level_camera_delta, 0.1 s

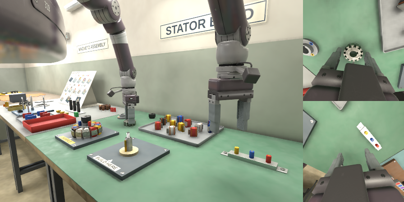R 194 146 442, 1 100 0, 98 0 21, 68. L -111 231 840, -1 100 -1, 31 -1 -95, 74. Base. Camera 259, 0 17 99, 100 2 0

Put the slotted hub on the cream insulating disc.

R500500500 L500506500500500500500
